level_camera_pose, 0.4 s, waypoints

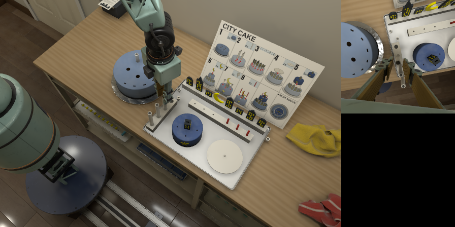R -51 899 567, -1 100 0, 56 0 -83, 34. Base. Camera 1044, -2 88 47, 100 3 0
R487725392499600500556500417034 B500500500

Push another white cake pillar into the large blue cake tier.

R487728392500600500556500417034
